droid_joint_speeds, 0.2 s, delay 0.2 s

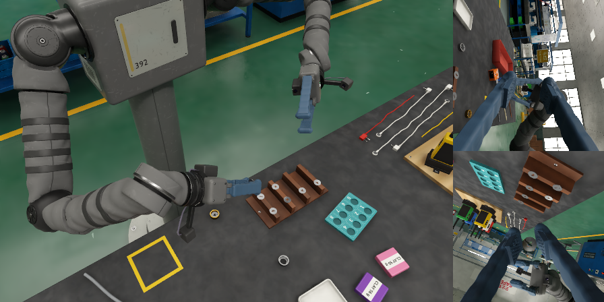R joints 35 26 -26 112 -130 97 81, 504 -19 1006, 11 82 -56, -83 -23 -50, 18. L joints 21 82 -44 132 -131 -13 99, 470 177 1068, 60 -80 -3, -20 -18 96, 33. Camera 798 -317 1600, -52 41 -75, 61 79 0

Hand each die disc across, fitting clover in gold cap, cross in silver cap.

[0.25, 0.08, -0.29, -0.16, 0.01, -0.02, -0.65, 0.89, 0.00, 0.00, 0.00, 0.00, -0.01, 0.00, 0.00, 0.74]
